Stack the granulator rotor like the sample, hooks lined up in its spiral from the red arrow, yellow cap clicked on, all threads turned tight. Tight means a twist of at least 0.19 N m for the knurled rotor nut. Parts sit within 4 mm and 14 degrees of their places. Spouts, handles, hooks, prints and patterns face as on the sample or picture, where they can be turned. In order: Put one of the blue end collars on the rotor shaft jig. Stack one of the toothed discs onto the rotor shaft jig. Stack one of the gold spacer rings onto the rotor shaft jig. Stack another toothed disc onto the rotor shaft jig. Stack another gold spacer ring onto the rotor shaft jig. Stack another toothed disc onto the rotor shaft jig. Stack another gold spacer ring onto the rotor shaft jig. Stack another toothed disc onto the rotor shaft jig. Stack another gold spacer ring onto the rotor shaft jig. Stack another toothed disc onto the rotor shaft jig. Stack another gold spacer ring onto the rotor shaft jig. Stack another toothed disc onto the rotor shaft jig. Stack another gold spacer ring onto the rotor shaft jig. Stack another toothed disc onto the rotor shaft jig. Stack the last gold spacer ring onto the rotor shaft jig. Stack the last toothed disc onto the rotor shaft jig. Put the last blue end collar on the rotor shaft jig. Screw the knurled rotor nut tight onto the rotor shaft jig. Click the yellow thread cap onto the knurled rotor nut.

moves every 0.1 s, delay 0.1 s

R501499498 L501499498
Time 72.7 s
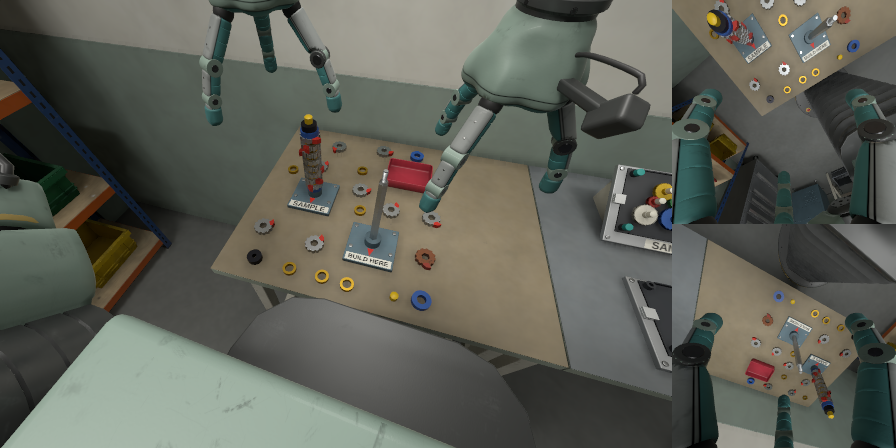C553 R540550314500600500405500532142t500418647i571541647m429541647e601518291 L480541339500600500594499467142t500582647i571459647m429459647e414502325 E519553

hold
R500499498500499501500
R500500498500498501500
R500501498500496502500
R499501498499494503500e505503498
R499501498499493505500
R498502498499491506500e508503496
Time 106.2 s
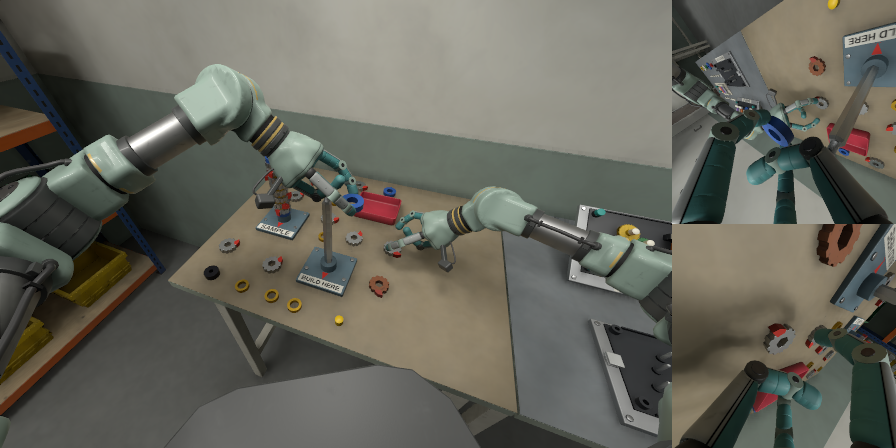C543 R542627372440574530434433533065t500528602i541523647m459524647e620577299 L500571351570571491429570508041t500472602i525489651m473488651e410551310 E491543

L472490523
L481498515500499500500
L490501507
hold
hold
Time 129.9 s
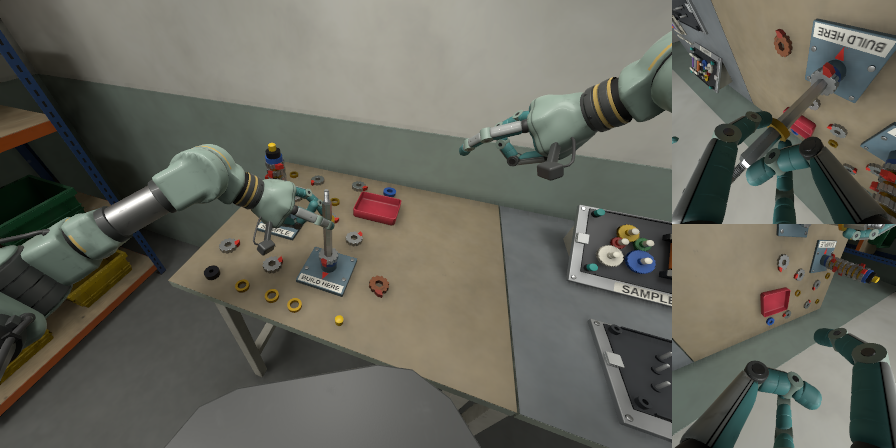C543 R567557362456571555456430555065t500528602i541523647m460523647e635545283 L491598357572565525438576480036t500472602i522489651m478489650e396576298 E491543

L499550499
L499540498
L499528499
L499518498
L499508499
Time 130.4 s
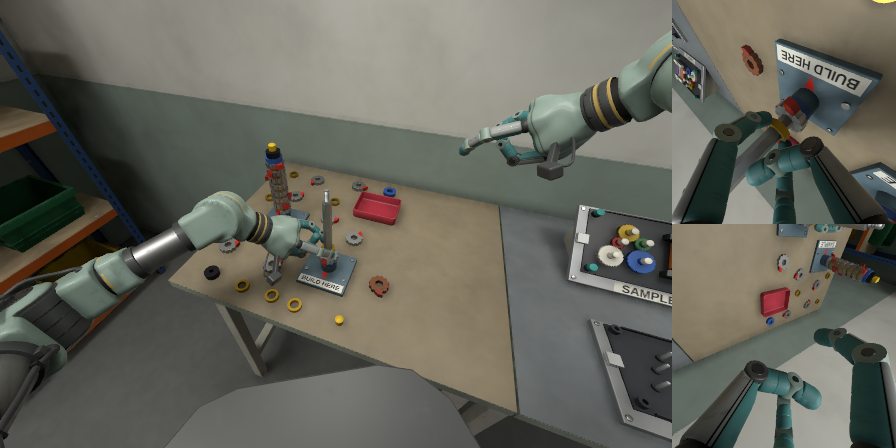C543 R567557362456571555456430555065t500528602i541523647m460523647e635545283 L491618357572565525438576480036t500472602i522489651m479489650e397587295 E491543

L499502499
hold
hold
hold
Li504498500m496498500
Lm497498500
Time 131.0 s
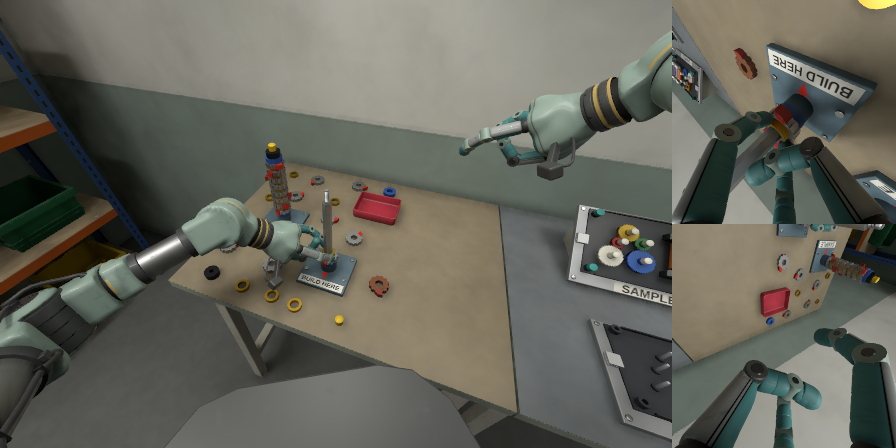C543 R567557362456571555456430555065t500528602i541523647m460523647e635545283 L491619357572565525438576480036t500472602i523488651m478489650e397588295 E491543

Li503498499m497498499
Li503498499m497498499
Li503498499m497498499
Li503497499m497497499
hold
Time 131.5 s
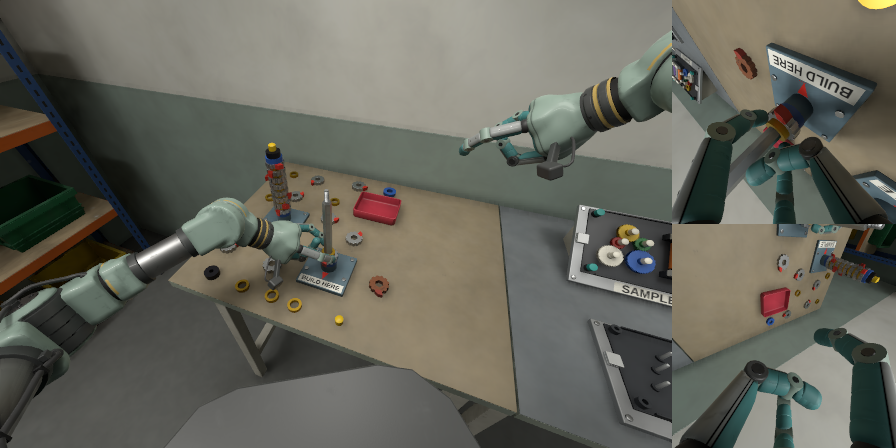C543 R567557362456571555456430555065t500528602i541523647m460523647e635545283 L491619357572565525438576480044t500472602i527485650m474486649e398588295 E491543

Lt500500501i503498499m497498499
Li503498499m497498499
Li503498499m497498499
Li502498499m497498499
Lt500500499i501499499m499499499
Li500500499
R499499499 L499498498
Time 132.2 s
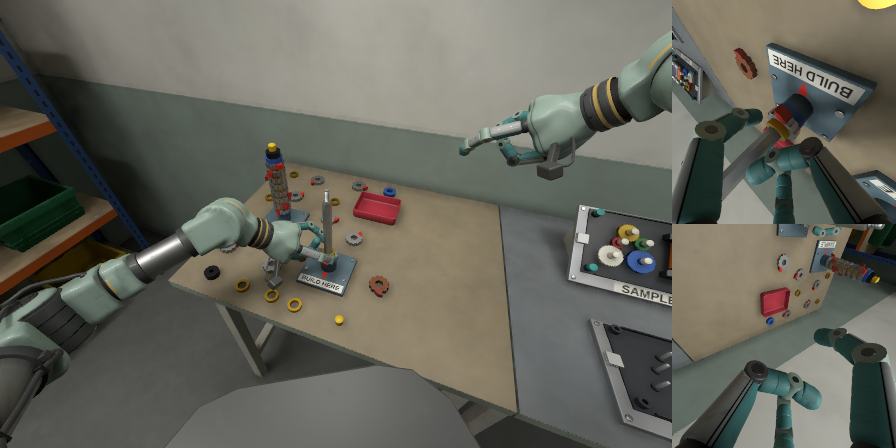C543 R567557362456571555456430555065t500528602i541523647m460523647e635545283 L491619357572565525438576480051t500472602i531482647m469482647e397588295 E491543

R495503501500499500500 L496495497
R489508504500498500500 L490490495t500500501
R479517510500497500500 L480481493500499500500
R470525516500495500500 L470473490500498500500
R462533520500494499500 L460467488500495500500t500500499
R458537523500493499500e479511534 L453465485499493500500
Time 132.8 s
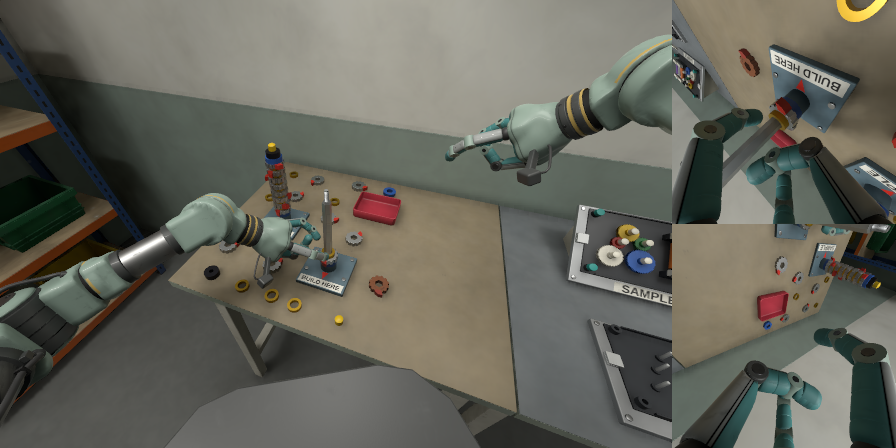C543 R559564367454571553453430554065t500528602i541523647m460523647e631548290 L484613355571565526438576479051t500472603i531482647m469482647e389583291 E491543

R456539523500494499500e476512536 L450464485499492501500
R457539524500494500500 L448464485499491501500t500500501
R457540523499493500500 L448465485499491501500t500500501
R457540524499493499500 L448465485499491501500
R456540524500493499500 L448465486499492501500
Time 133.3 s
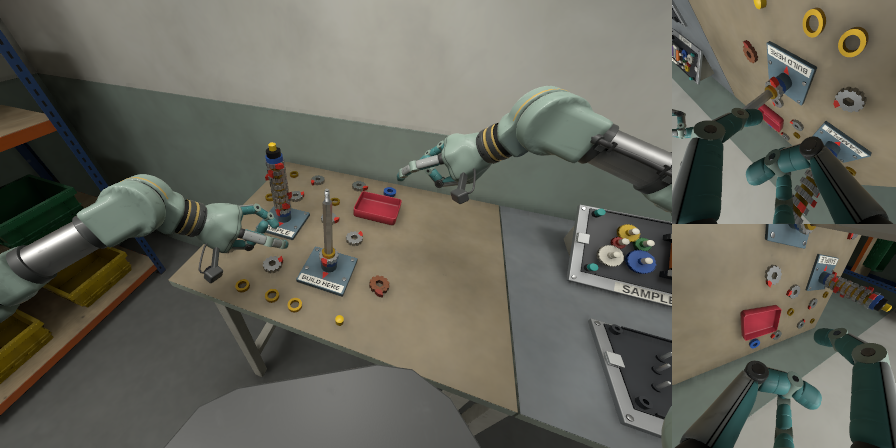C543 R541582378449572547447431549065t500528602i541523647m460523647e620554305 L462597349566567535441575470051t500472603i531482647m469482647e373571278 E491543

R456540524500494499500 L448465486499492501500
R457540523500494500500 L448466487499491501500t500500499
R457540523500493500500 L448465486499491501500
R458540524500493499500 L448466486499491501500
R458540524500493499500 L448466486499492501500t500500501
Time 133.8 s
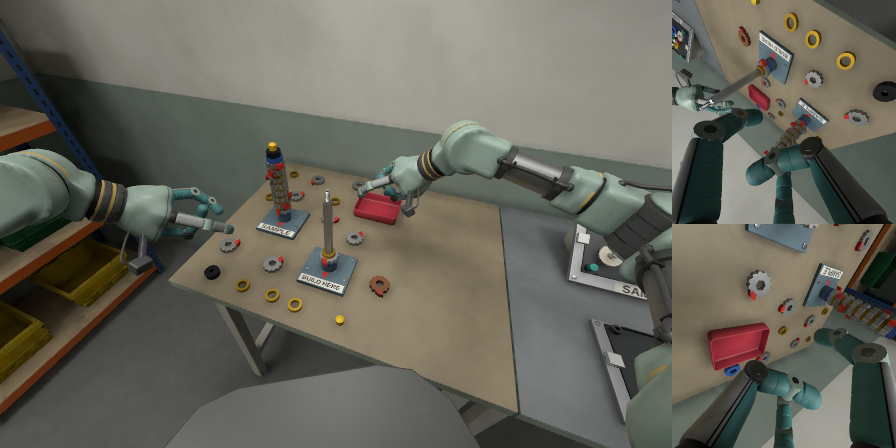C543 R521601388445573540441432544065t500528602i541523647m460523647e604564318 L438583343560568542444573461051t500472602i531482647m469482647e362560262 E491543

R459541523500494499500 L448466487499491501500t500500501
R459541523500494500500 L449466487499491501500
R463540521500494500500 L449465487499491501500
R468537518500494500500 L449465487499491501500t500500499
R478530512501496499500 L452467487499492501500
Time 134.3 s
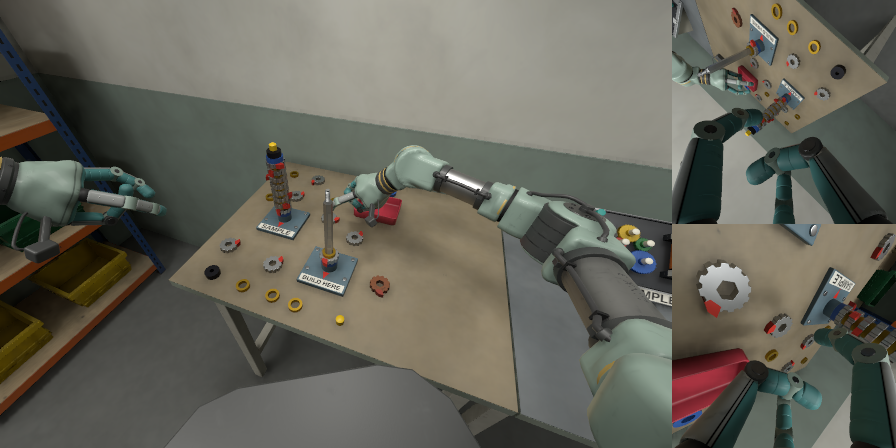C543 R503619399442574534436433538065t500528602i541523647m460523647e583575326 L415568338553570549449572453051t500471603i531482647m469482647e357552248 E491543

R487521507501497499500 L457471488499492501500
R495510502 L468477491t500500501
R499503500 L479483494500496500500t500500501
L490491497
hold
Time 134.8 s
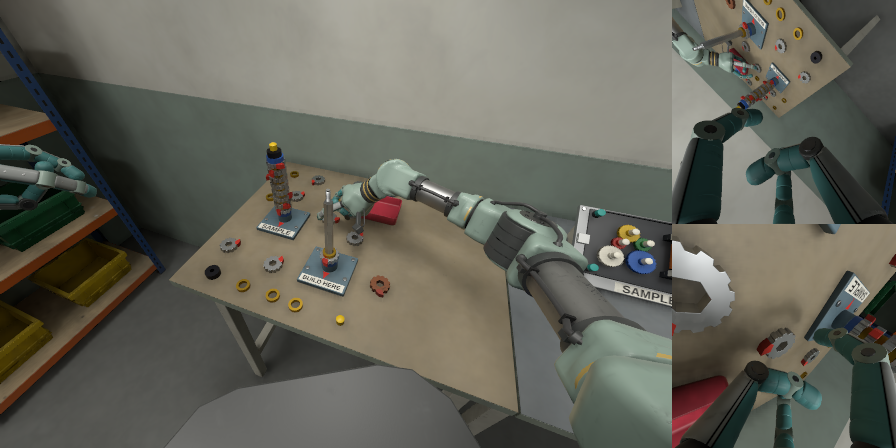C543 R498627402442575532434433535065t500528602i541523647m460523647e577578327 L399558334548570553453571448051t500472603i531482647m469482647e356549242 E491543

L500498499500499501500t500500499
hold
hold
hold
Lt500500501
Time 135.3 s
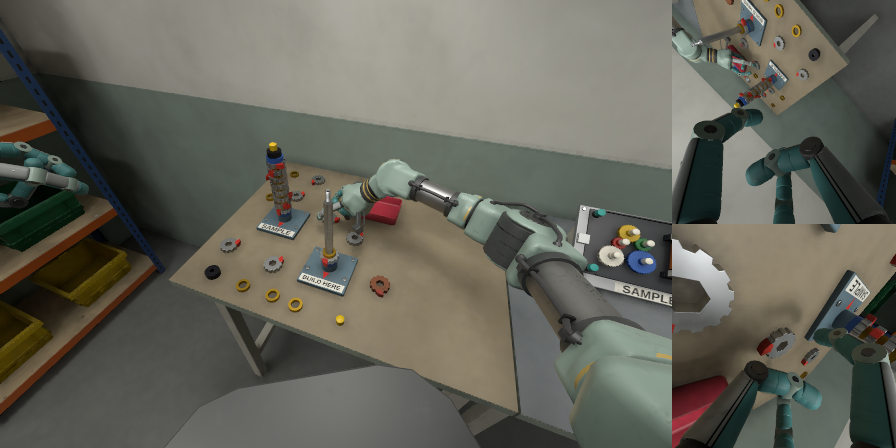C543 R498627402442575532434433535065t500528602i541523647m460523647e577578327 L398557334547570553454571447051t500472602i531482647m469482647e356548242 E491543

hold
R502499499 L502499499t500500499
R503498500 L504499499
Lt500501500
R502498499 Lt500500501
hold
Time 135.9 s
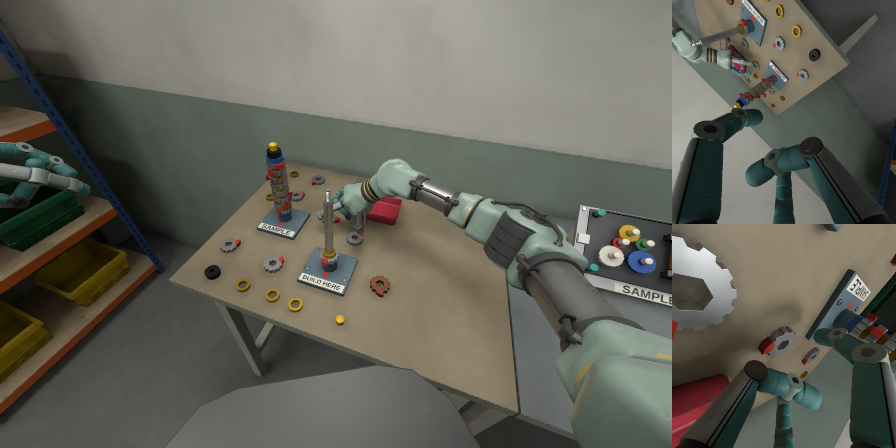C543 R499627402442575532434433535065t500528602i541523647m460523647e577578327 L399558334547571553454571447051t500472602i531482647m469482647e356549242 E491543

hold
R501503499
R502508499
R502514498
R502516498500500501500
